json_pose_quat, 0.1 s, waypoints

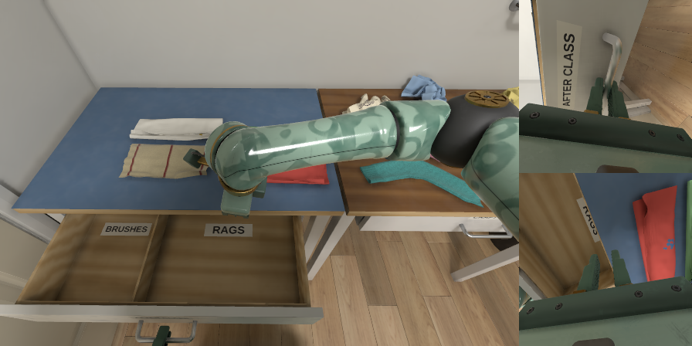R 442 40 857, 27 7 -96, 96 -14 26, 21. L 211 207 671, 91 0 -42, -42 0 -91, 10. Base. Head 0 52. Camera 173 0 1292, 61 0 -79, 0 -100 0
{"right": {"position": [0.442, 0.040, 0.857], "rotation": [0.065, 0.744, 0.654, 0.124], "gripper": 0.021}, "left": {"position": [0.211, 0.207, 0.671], "rotation": [0.382, -0.596, 0.594, -0.381], "gripper": 0.010}, "base": [0.000, 0.000, 0.000], "head": [0.002, 0.907]}

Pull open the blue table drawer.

{"left": {"position": [0.200, 0.206, 0.672], "rotation": [0.377, -0.598, 0.598, -0.377], "gripper": 0.000}, "head": [0.002, 0.920]}
